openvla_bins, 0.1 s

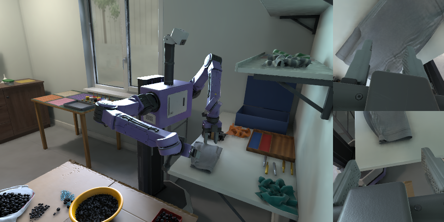R 90 179 889, 40 31 86, 87 18 -47, 94. L 247 170 1137, -1 94 34, -99 4 -13, 48. Base. Camera 651, 2 -94 -33

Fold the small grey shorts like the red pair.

128 128 128 128 128 128 254 126 130 126 128 122 126 130 128 128 128
